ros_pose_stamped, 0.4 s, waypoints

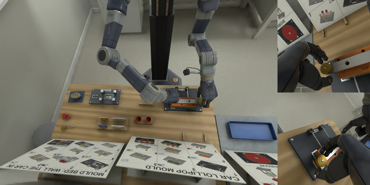R 458 38 891, 0 0 -100, -46 89 0, 38, tips 15 20 124, 23 73 125, 7 73 125, -10 40 66, -22 39 59. L 458 211 891, 0 -1 -100, -98 -20 0, 38, tips 15 -21 125, 24 -73 125, 7 -73 125, -10 -41 66, -21 -39 59. Base. Camera 805 -30 1647, -45 -12 -88, -7 99 -10
right_pose: {position: {x: 0.4584, y: 0.0384, z: 0.8911}, orientation: {x: 0.238, y: -0.971, z: -0.002, w: 0.001}}
right_gripper: {position: 0.0377}
right_thumb: {thumb_x: 0.0149, thumb_y: 0.0203, thumb_z: 0.1243}
right_index: {index_x: 0.0234, index_y: 0.0732, index_z: 0.1254}
right_middle: {middle_x: 0.0066, middle_y: 0.0729, middle_z: 0.1253}
right_ring: {ring_x: -0.0097, ring_y: 0.0402, ring_z: 0.0659}
right_little: {little_x: -0.0217, little_y: 0.0390, little_z: 0.0595}
left_pose: {position: {x: 0.4581, y: 0.2111, z: 0.8907}, orientation: {x: 0.776, y: -0.630, z: 0.003, w: 0.003}}
left_gripper: {position: 0.0377}
left_thumb: {thumb_x: 0.0148, thumb_y: -0.0206, thumb_z: 0.1247}
left_index: {index_x: 0.0242, index_y: -0.0733, index_z: 0.1249}
left_middle: {middle_x: 0.0067, middle_y: -0.0733, middle_z: 0.1249}
left_ring: {ring_x: -0.0101, ring_y: -0.0407, ring_z: 0.0659}
left_little: {little_x: -0.0213, little_y: -0.0394, little_z: 0.0595}
base: {forward: 0.0000, left: 0.0000, turn_left: 0.000}

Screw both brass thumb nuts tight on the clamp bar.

right_pose: {position: {x: 0.4594, y: 0.0390, z: 0.8904}, orientation: {x: 0.237, y: -0.971, z: -0.001, w: 0.002}}
right_gripper: {position: 0.0380}
right_thumb: {thumb_x: 0.0150, thumb_y: 0.0204, thumb_z: 0.1243}
right_middle: {middle_x: 0.0066, middle_y: 0.0730, middle_z: 0.1254}
right_ring: {ring_x: -0.0098, ring_y: 0.0402, ring_z: 0.0661}
right_little: {little_x: -0.0216, little_y: 0.0390, little_z: 0.0595}
left_pose: {position: {x: 0.4598, y: 0.2102, z: 0.8901}, orientation: {x: 0.931, y: -0.364, z: 0.002, w: 0.000}}
left_gripper: {position: 0.0385}
left_index: {index_x: 0.0242, index_y: -0.0733, index_z: 0.1248}
left_middle: {middle_x: 0.0067, middle_y: -0.0734, middle_z: 0.1248}
left_ring: {ring_x: -0.0102, ring_y: -0.0408, ring_z: 0.0653}
left_little: {little_x: -0.0210, little_y: -0.0394, little_z: 0.0594}
base: {forward: 0.0001, left: -0.0001, turn_left: 0.000}
